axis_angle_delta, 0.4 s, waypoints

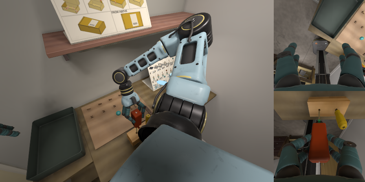R 231 -329 1058, -44 23 -87, -46 -89 0, 35, tips 18 -26 130, 19 25 130, -19 25 130, -19 -26 131. L 510 46 1207, 0 0 -100, 0 -100 0, 112, tips 19 66 131, 19 -66 131, -19 -66 131, -19 66 131. Base. Head -62 45. Camera 92 -74 1534, 33 -62 -71, -88 -47 0

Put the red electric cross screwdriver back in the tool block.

right position: 0.1 -0.1 -2.3; gripper: 2.0; thumb: 0.0 3.3 -1.5; index: 0.0 -4.9 -3.4; middle: 0.0 -4.9 -3.5; ring: 0.0 4.9 -3.3
left position: 0.0 0.0 0.0
base: 0.0 0.0 0.0
